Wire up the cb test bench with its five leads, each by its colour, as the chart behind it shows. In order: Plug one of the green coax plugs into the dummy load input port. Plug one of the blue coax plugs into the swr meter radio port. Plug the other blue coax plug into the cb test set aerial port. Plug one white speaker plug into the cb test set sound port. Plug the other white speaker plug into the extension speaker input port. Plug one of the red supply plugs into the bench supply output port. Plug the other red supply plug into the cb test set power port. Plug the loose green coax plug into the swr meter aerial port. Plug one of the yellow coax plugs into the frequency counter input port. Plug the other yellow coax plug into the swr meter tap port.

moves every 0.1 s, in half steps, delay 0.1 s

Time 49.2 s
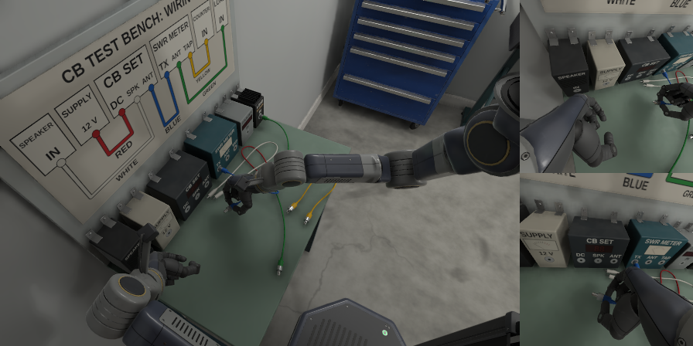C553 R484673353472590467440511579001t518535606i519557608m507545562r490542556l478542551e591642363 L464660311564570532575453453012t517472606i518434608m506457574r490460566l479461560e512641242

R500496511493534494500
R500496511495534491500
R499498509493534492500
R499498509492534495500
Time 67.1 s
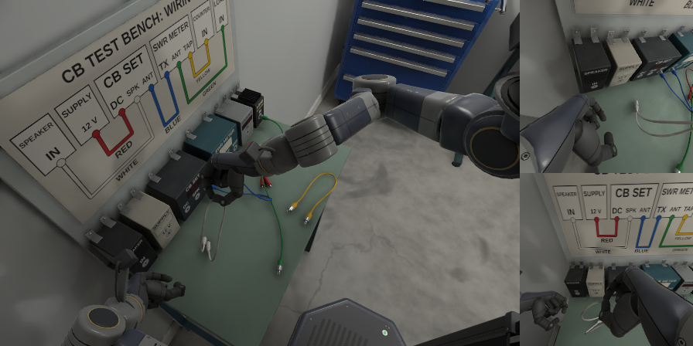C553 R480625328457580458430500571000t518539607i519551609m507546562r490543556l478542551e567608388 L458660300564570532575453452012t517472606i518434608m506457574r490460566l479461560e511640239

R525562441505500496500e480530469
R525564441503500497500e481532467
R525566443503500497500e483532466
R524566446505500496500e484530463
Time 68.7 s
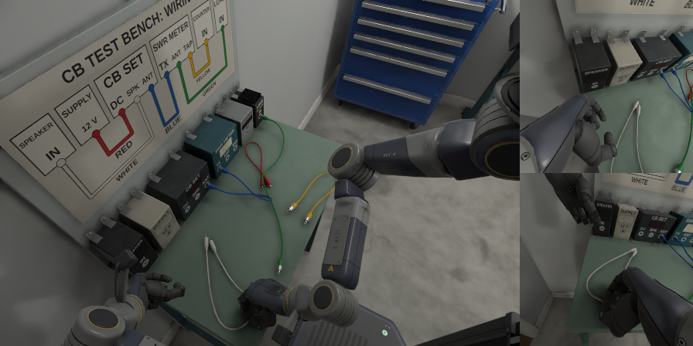C553 R497684286467589468430500572000t518539607i519551609m507545562r490543556l478542551e557633356 L458660300564570532575453452012t517472606i518434608m506457574r490460566l479461560e511641239

R504504499t499491500i498513499m499500508r500498508
Rt498489501i496514500r500498507l500499504
Rt498488502i498510501m500500505
Rt498490502i498506501m500500502r500499503l500500502
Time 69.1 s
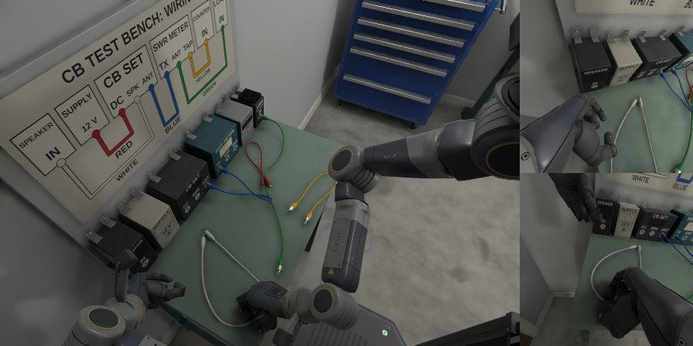C553 R497684285467589468430500572003t518534605i519561607m506545570r490541563l479540556e557633356 L458660300564570532575453452012t517472606i518434608m506457574r490460566l479461560e511641239

Rm500500502r500500502
Rt499496501m500499502l501499503
Rt500504500i501496499m500499501r500500499l501499501
R503500501t501510497i502490496m500499497r500500497l501500499
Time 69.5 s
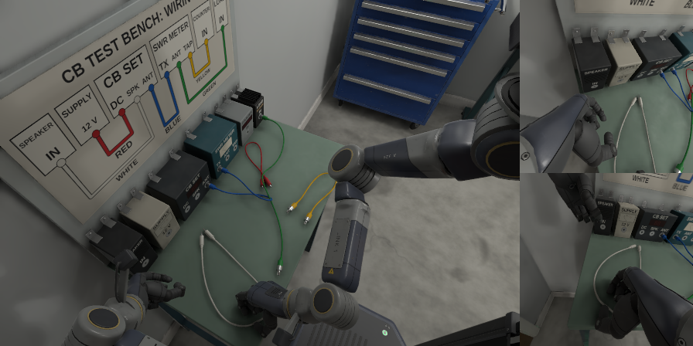C553 R497684285467589468430500572013t518527606i517566607m506544573r490540566l478540558e557633356 L458660300564570532575453452012t517472606i518434608m506457574r490460566l479461560e511641239

R503488501t501517494i503484493l501500497
R503472501m500500497r500500497
R503456501t499493503i498508504m500500502r500500502l500500502
R502448499500500500500t499488505i498512506m500499503r500500502l500500502e485486506
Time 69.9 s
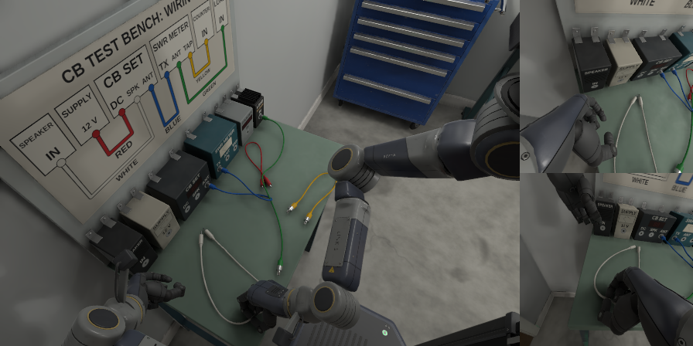C553 R497682286467589468430500572000t519539602i520555603m506543570r490540563l479539556e557633356 L458660300564570532575453452012t517472606i518434608m506457574r490460566l479461560e511641239

R502456499t498486505i497514506
R502468499t499495501i499505501m500500502r500500501l500500502
R502484499i500500499r500500501
Rt500502499i500497499m500501501l500500501
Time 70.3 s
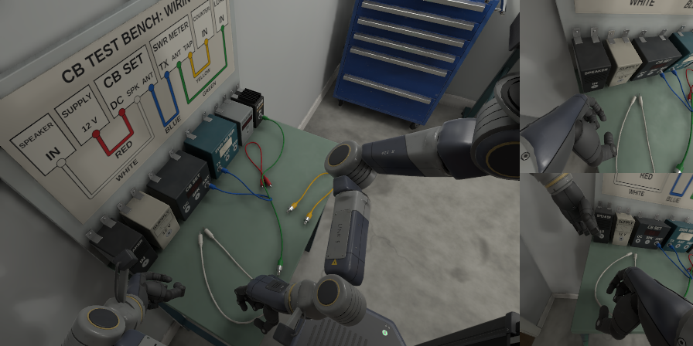C553 R497673286467589468430500572013t517527607i517568609m506543573r490540565l479539559e555631357 L458660300564570532575453452012t517472606i518434608m506457574r490460566l479461560e511641239

hold
Ri500499500
R501498504t500499500i500501500 L503498501t499504500i499496500
R503490520498504501500i500501500 L505498507501494502500t498512502i498488500
R506480543496508500500 L509496512503486503500t497516509i498480512
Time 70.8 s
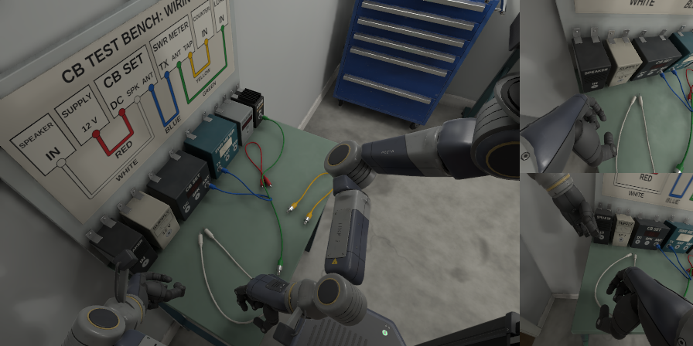C553 R497672285467589468430500572010t517529606i517565608m506543574r490540566l479539560e555631357 L458660300564570532575453452012t517472606i518434608m506457574r490460566l479461560e511641239

R509474567493512498500e530490551 L513494518508478503500t498517515i498483516
R510470588493516498500e541486562 L516494524512470504500t499514514
R510470599493518498500e552484564 L516496526515468505500i500496505
R510472599491518499500e558482563 L516498524517468504500i500498501
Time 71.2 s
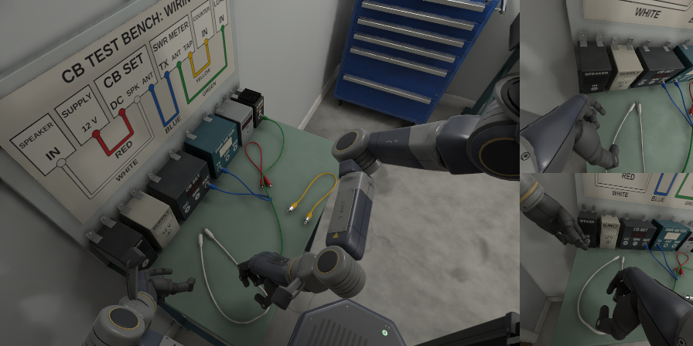C553 R498667299465588467437504577012t517528606i517566608m506543574r490540566l479539560e561629367 L460660304556569546582458463043t515492621i515413623m506457574r490460566l479461560e517644239

R510474599491518499500e563480559 L514500525515468505500
R510476599491520499500e567480553 L516502526515468507500
R511476601491520499500e569476546 L517504528514468508500
R511478601493518498500e570474542 L517504528512466508500
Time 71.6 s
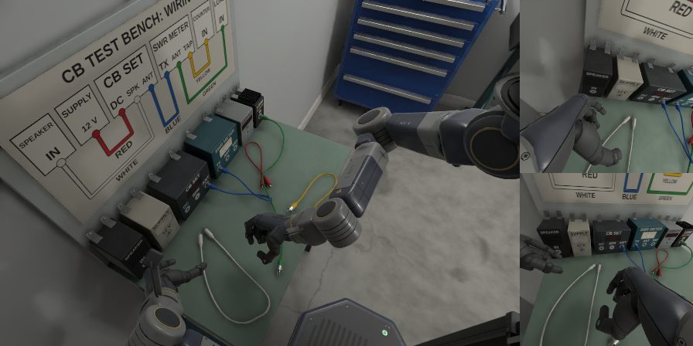C553 R500661321461586466448510585012t517528606i517566608m506543574r490540566l479539560e575625380 L462660310540565565591465479047t515496624i515411624m506457574r490460566l479461560e530649238

R510478599492518501500e569474536 L518504530508466510500
R508480600492518501500e569476529 L518506530504466511500
R509480602492520501500e567476524 L518508532501466513500
R509480602492520501500e563474519 L518508532496468512500
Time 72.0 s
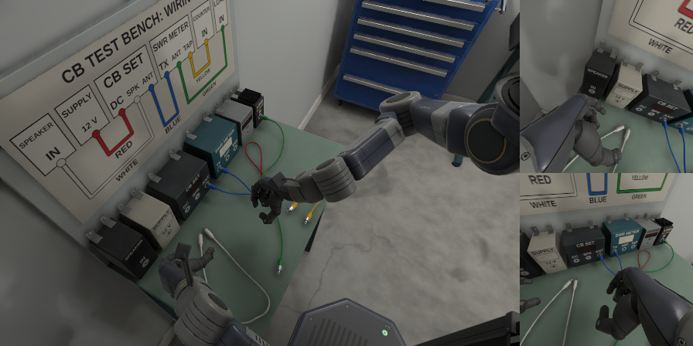C553 R501656343457584467460516591012t517528606i517566608m506543574r490540566l479539560e591619388 L464661317517562576596472501047t515496623i515411624m506457574r490460566l479461560e541651236

R510480599492518501500e559476514 L519508533491468510500
R510480599492518501500e553478510 L518508532486468509500
R508480600493520503500e545480506 L516508530482470509500
R508480600493520503500e540480504 L515510528479470506500
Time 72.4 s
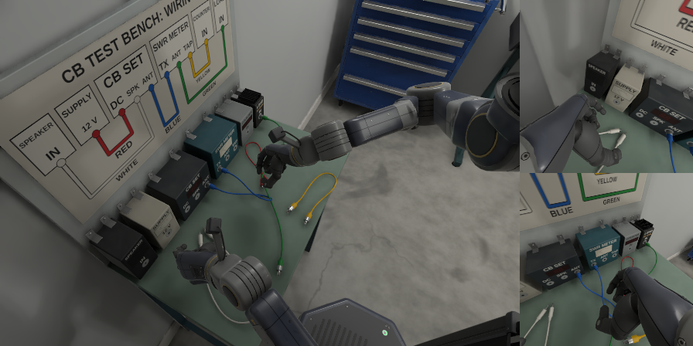C553 R503652366451581468474522594012t517528606i517566608m506543574r490540566l479539560e604614392 L468663325494568573595481526047t515496623i515411624m506457574r490460566l479461560e543651236

R510482599493520503500e534482504 L514510527477470502500
R510482599493520503500e527482505 L514512527477472500500
R508482600493520503500e520486503 L514512527476474498500
R507480598493520503500e515484505 L514514525475474497500
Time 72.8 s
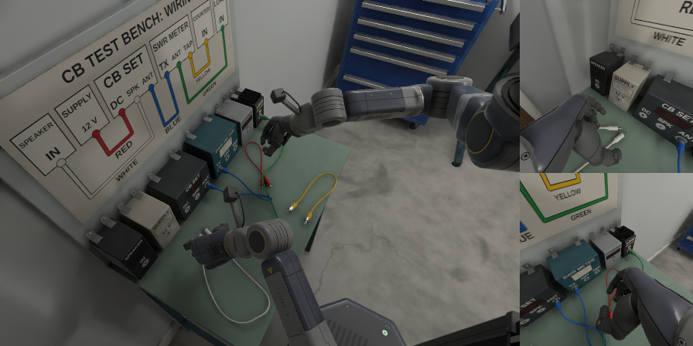C553 R504648388445578470487527595012t517528606i517566608m506543574r490540566l479539560e612610393 L470666331478579558587490548047t515496623i515411624m506457574r490460566l479461560e534649245

R510480593493518505500e508484505 L513516523477474496500
R509482586493518505500e504486505 L512518521480476497500
R507486568494516502500 L511516517486480497500
R504488545498510501500 L509512512490486497500
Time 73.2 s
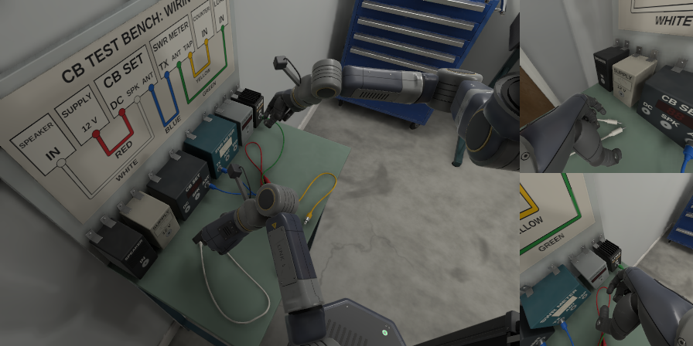C553 R505645410439575474500533594012t517528606i517566608m506543574r490540566l479539560e615607394 L472670336470587538576498565047t515496623i515411624m506457574r490460566l479461560e527643260

R503492520501506502500 L503506503496492500500
R501496504501502502500
hold
R500498496
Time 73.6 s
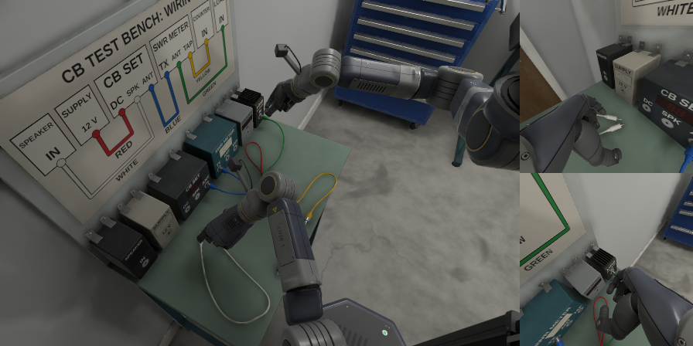C553 R506643417437574476504534594012t517528606i517566608m506543574r490540566l479539560e614606394 L473672338468589532571500570047t515496623i515411624m506457574r490460566l479461560e526640265

L501500497
hold
R500498496
R500498494 L500500496
R500498494
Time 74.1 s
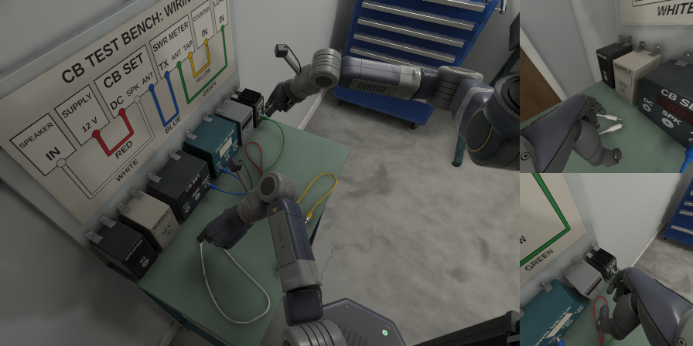C553 R505643416437574476504534594012t517528606i517566608m506543574r490540566l479539560e614606394 L473672338468589532571500570047t515496623i515411624m506457574r490460566l479461560e526640265

hold
hold
hold
L501500504505500496500
L502502510511500489500
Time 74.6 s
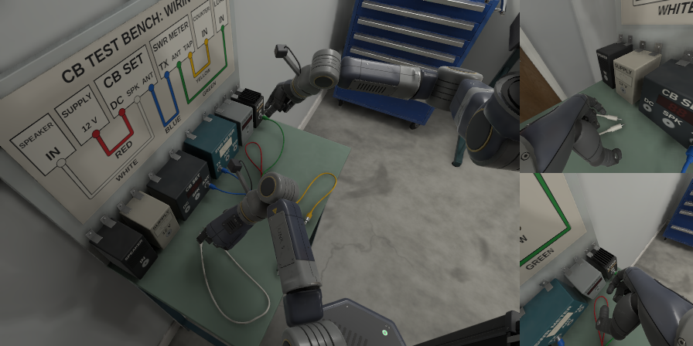C553 R505643416437574476504534594012t517528606i517566608m506543574r490540566l479539560e614606394 L473672337468589532571500570047t515496623i515411624m506457574r490460566l479461560e526641265

L503502514514500486500
L503504514514500486500
L502510512511498489500
L502516506508498493500
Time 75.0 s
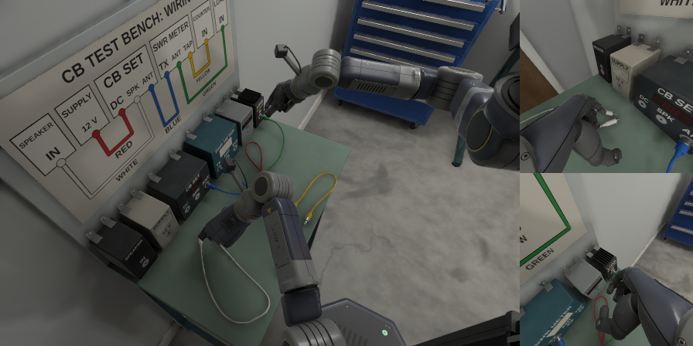C553 R505643416437574476504534594012t517528606i517566608m506543574r490540566l479539560e614606394 L474673341476588540571488570047t515496623i515411624m506457574r490460566l479461560e526640265

L502520499
L497524493
L485516482
L477502474t500498498i500503495
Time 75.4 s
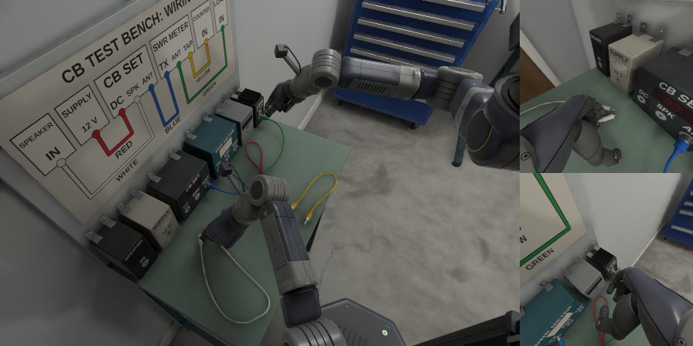C553 R505643416437574476504534594012t517528606i517566608m506543574r490540566l479539560e614606394 L474678342478588543569483570047t515496623i515411624m506457574r490460566l479461560e526641265

L479490474t501493492i501511483
L485482482t501489484
L496484491497500503500t501490485i501510489
L507492497494500507500t500490490i501509497
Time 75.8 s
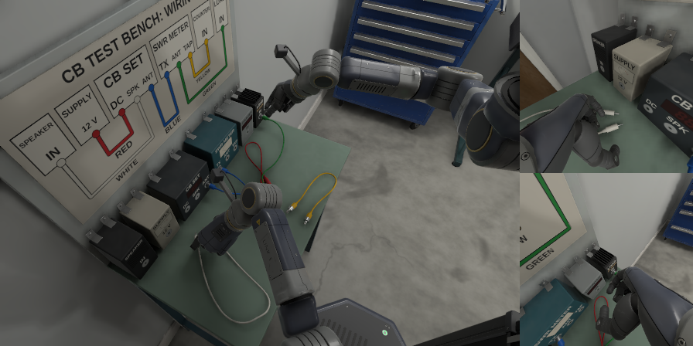C553 R505643416437574476504534594012t517528606i517566608m506543574r490540566l479539560e614606394 L470676338478588543570483570034t516489616i516422610m506457574r490460566l479461560e526642262

L513500501493500509500t501490497i502512500
L513504501491500510500t501488499i500505500
L513506499490500508500i500505500
L510504498492500507500t500499499i501504498m500500499r500500499l500500499
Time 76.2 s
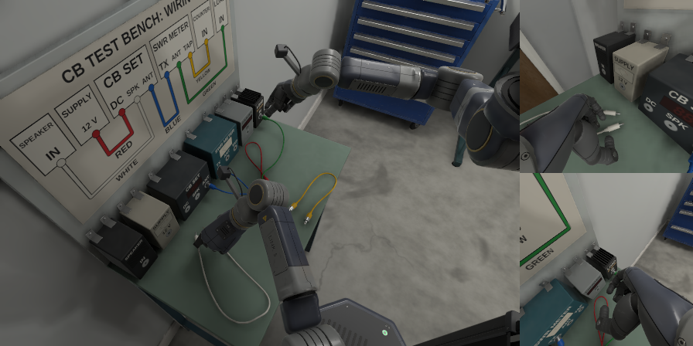C553 R505643416437574476504534594012t517528606i517566608m506543574r490540566l479539560e614606394 L471676338473589538570491571016t517476607i517433608m506457574r490460566l479461560e526641263

L510504498492500507500t499506500i500502500m500499500r500501500l501500500
L511504500494500507500t500501500m500500501r500501500
Lt501498500m500500501r500500501
L503500497499500503500t501496500
